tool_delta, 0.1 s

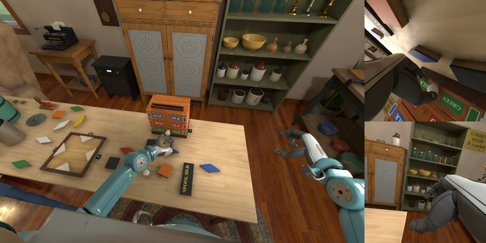R 368 449 278, -35 74 57, 48 -38 79, 41, tips 15 8 124, 15 85 125, 6 43 74. L -80 597 397, 6 18 98, -87 -47 14, 16, tips 16 -25 124, 15 -69 125, 6 -43 72. Base. Camera 650, 0 76 64, 100 0 0

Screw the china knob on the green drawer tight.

R500500500500500500501t500500500i500501500m500500500 L497499508503499484501t500500500i500500500m500499502
